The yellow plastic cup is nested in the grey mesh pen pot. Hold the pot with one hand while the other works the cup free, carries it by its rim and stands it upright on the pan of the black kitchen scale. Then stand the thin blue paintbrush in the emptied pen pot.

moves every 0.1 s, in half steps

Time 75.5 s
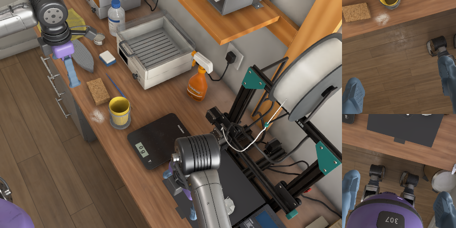C557 R526683310500600500555500416100e539640232 L446677394500600500555500416100e377636355

hold
L498500502
L491504508500494498500
L479512519499486496500
L467520529499476494500e474532511
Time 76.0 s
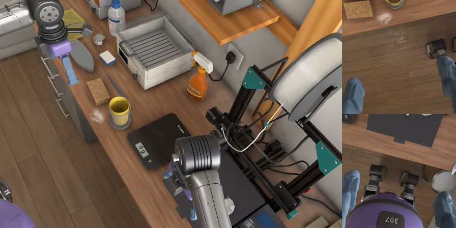C557 R526683310500600500555500416100e539640232 L443678396502600500561499421100e376638355

L459530539496468493500e465548517
L452542546494462493500e461560520
L451556549493458493500e462572524
L455574548491454494500e467584527
L466590546487452495500e476594531
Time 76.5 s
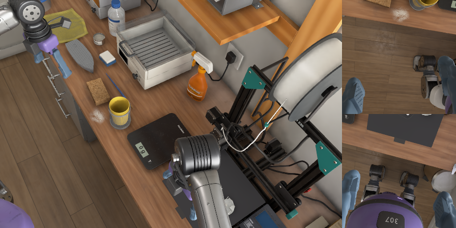C557 R526683310500600500554500416100e539640232 L430694409511599495586488451100e366656361

L484600542485452497500e489602537
L505606536485456499500e504604538
L528608527486460503500e525604544
L553604518489464506500e542598547
L573594510492468510500e560586543
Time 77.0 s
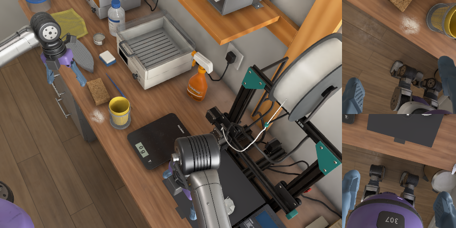C557 R526683310500600500554500416100e539641232 L438723417513598487598485489100e369684372

Re500498498 L588580502494472511500e572572541
L597564497500478512500e581558537
L603542493506482511500e584540532
L598528490508484511500e580528524
L592514490512486510500e575514519
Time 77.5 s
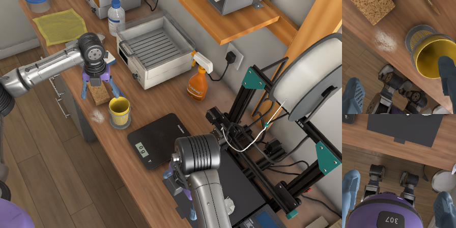C557 R526683310500600500554500416100e539640232 L464736415504599491600496508100e391699382

L580506490512490508500e568504515
L565500491511492506500e555500509
L550496494511494504500e542498506
L532496496509496502500e525498503
L514498497
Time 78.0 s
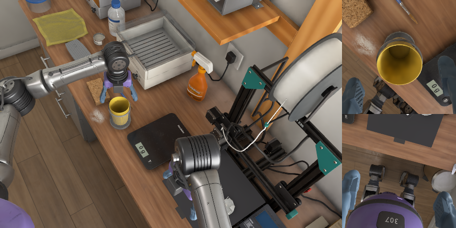C557 R526683310500600500554500416100e539640232 L478736413500600500599500514100e406699384

L504500499
hold
L500500500
hold
L500510500
L498530500
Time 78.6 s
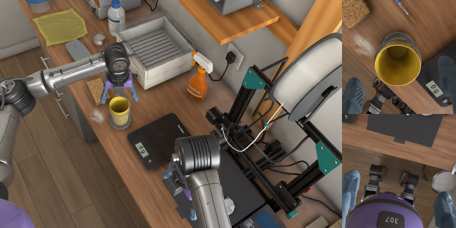C557 R526683310500600500555500416100e539640232 L479737413500600500599500514100e406699384

L498550498
L500560498
L500558498
L500552498
L500538498
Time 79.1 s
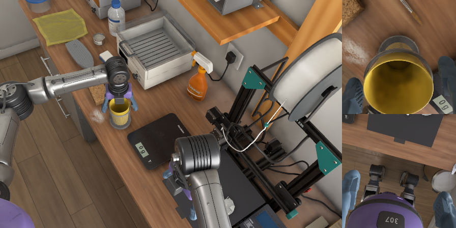C557 R526683310500600500555500416100e539640232 L478752413500600500599500514100e404703384

hold
L500502500
L500498500500500498475
hold
hold
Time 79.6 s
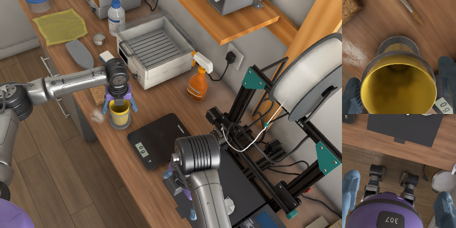C557 R526683310500600500555500416100e539640232 L478753413501600500599499514096e404704383

hold
hold
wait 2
L500500500500500502491
hold
hold
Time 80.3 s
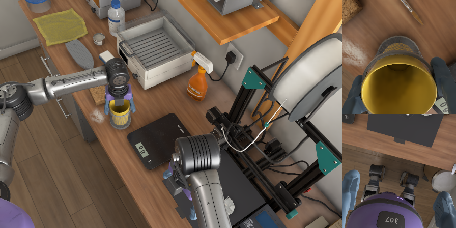C557 R526683310500600500555500416100e539640232 L478753413500600500599500514083e404704383

R489514518507494496500 L500492498
R480528541517486492500 L501480496
R468544562526478489500 L505464493
R459556578534470485500 L507456486
R454562587539468482500 L513456473
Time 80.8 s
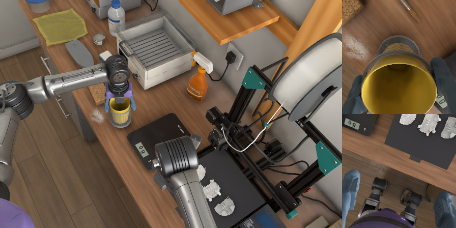C557 R519692323507598518567509427100e538643236 L479747411500600500599500514083e404702384

R451562592541468481500 L517460462
R451562592542466483500e490522533 L521474451
R453566591542466483500 L524488446
R454570587543466481500 L525498444e515500501
R456576583543466481500 L525502444e515500501
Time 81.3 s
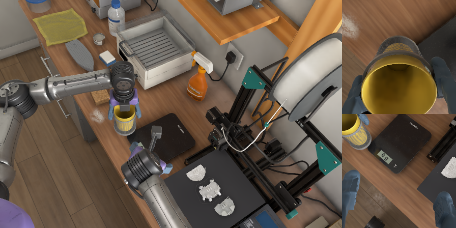C557 R507710348511582556588518457100e535650246 L485741398500600500599500514083e408702384

R458584576543464481500 L521500445
R463590567541464481500 L516502450
R466592556540466484500e510594537 L514502458
R469588549538468484500e524630528 L511500463
R477570537530476488500e520618516 L507500472
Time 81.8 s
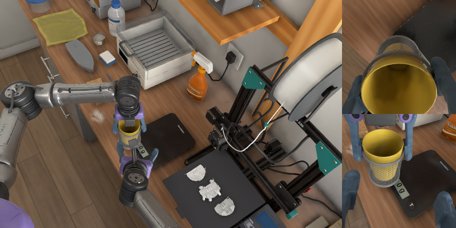C557 R497734365499555584599511493100e536672256 L489741385500600500599500514083e411703384

R486548523521486492500 L503500483
R491534516515490493500 L502498487
R493530516513490495500 L503498487
R487528517513488495500e508596490 L503500487
R485530515513488495500e507656472 L501500485
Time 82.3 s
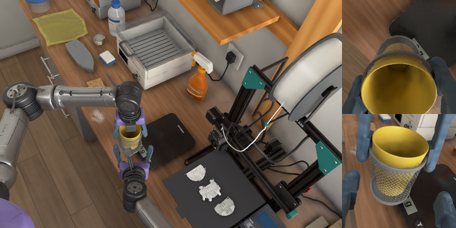C557 R493744371491542590600505507100e537694257 L490741381500600500599500514083e412703384

R491534516513490493500e485692458 L503498477
R499536515513492493500e459676459 L506498468
R502526510509494496500e462606473 L505498466
L503498467
L504500471
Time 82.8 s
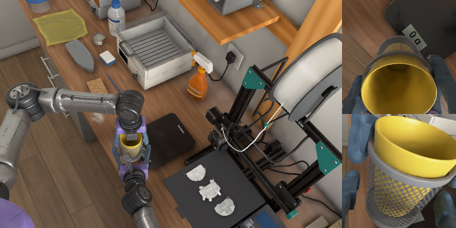C557 R491751374486535593599500514100e532728249 L491741373500600500599500514083e414704384

R500500498500500500468 L503500477
R500500500 L502498487
hold
hold
hold
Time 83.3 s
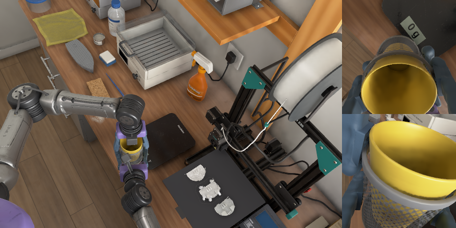C557 R491751374486534593599500514081e532728249 L492741370500600500599500514083e415705384

hold
L500500500500500500517
hold
hold
hold
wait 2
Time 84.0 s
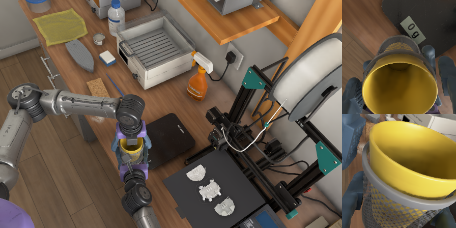C557 R491751374487535593599500514081e532728249 L492741370500600500599500514100e415705384

L500492500
L500472500
L500452500e505476505
L498438498e503462505
L485440499500500500460e491454506
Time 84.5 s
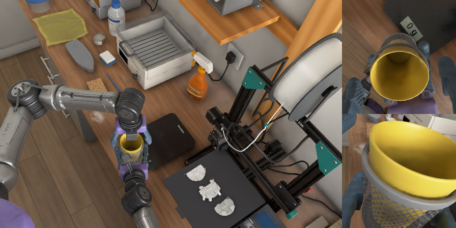C557 R491751374487535593599500514081e532728249 L492732370500600500599500514100e416700385

L464464495500500500460
L452492493498500500460
L464514495498500500460
L483528497500500500466
L496532499
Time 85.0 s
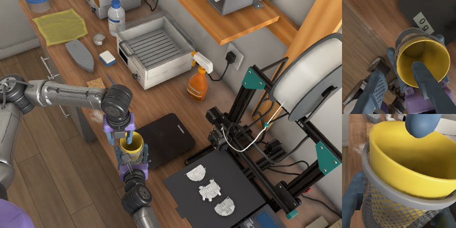C557 R491751374486535593599500514081e532728249 L483730369501600500599499514027e407697385

L498528500
hold
hold
L500500500500500500474
L500500500
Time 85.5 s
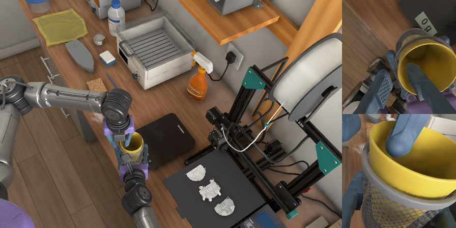C557 R491751374486535593599500514081e532728249 L483734369500600500599500514012e406698385

hold
hold
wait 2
L498492500
L498484500
L500472500
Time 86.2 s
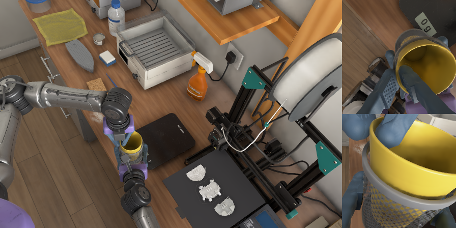C557 R491751374487534593599500514081e532728249 L483733369500600500599500514003e407697385

L500464500
L500450498e511478502
L500434498e509460504
L500426500e509452504
L500428502e506450499
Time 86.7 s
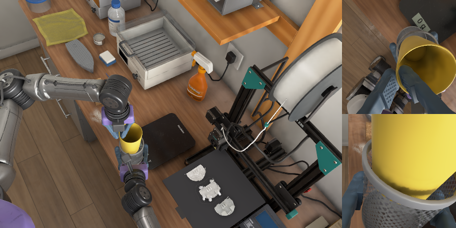C557 R492751374487535593599500514081e532728249 L483718369500600500599500514003e409690385

L500442500e506454499
L500462500e502466498
L500480500e502480498
Le502496500
L500498500
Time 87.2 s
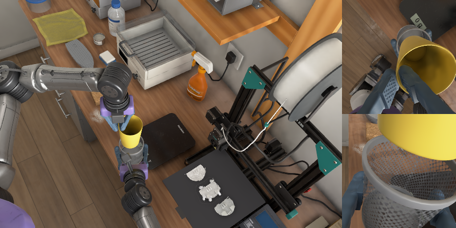C557 R491751374487534593599500514081e532728249 L483708369500600500599500514003e410682385

hold
L502502502
L517502513e510494500
L536500527e522486500
L558500543e540482498
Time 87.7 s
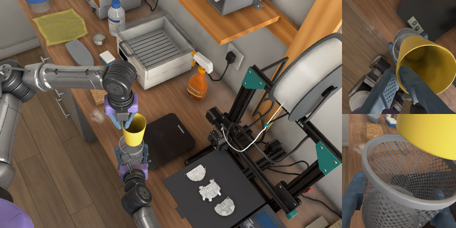C557 R491751374487535593599500514081e532728249 L487708372500600499599500514003e413681385

L573502557
L580502561502500498500
L580506561
L577522558
L570544553
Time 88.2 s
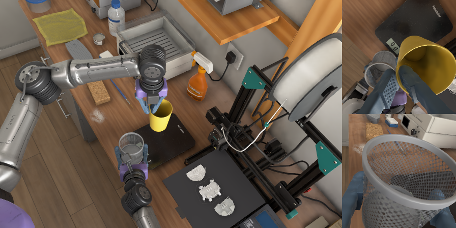C557 R491751374487535593599500514081e532728249 L507711388500600499599500514003e431679383

L549570539
L529588523e514530499
L512598510502500498500e495534503
L504596501501500496500
L500578500
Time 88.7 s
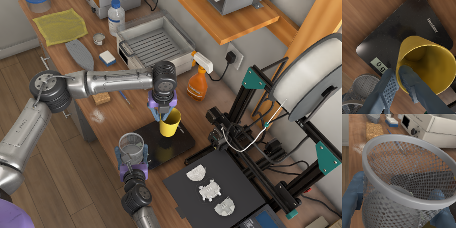C557 R491751374486535593599500514081e532728249 L515734393502600500599498514003e435688382

L500556500
L500540498
L500528500
L500514500
hold
